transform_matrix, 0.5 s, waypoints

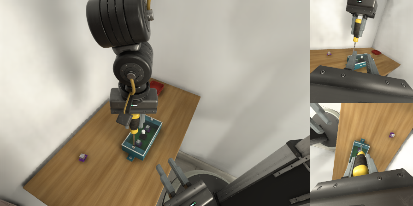R 432 -190 939, 1 0 -100, 100 -6 1, 29. L 354 -74 894, 35 -94 0, -94 -35 0, 28. Camera 450 83 1326, -17 -66 -73, -98 15 10
right matrix: 0.062 0.998 0.005 0.432 0.998 -0.062 -0.002 -0.190 -0.002 0.005 -1.000 0.939; gripper: 0.029
left matrix: 0.001 -0.936 0.352 0.354 -0.001 -0.352 -0.936 -0.074 1.000 0.000 -0.001 0.894; gripper: 0.028

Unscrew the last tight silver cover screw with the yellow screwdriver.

right matrix: 0.649 0.761 0.005 0.421 0.761 -0.649 -0.003 -0.208 0.000 0.006 -1.000 0.960; gripper: 0.000
left matrix: 0.000 -0.936 0.352 0.354 -0.001 -0.352 -0.936 -0.074 1.000 0.000 -0.001 0.895
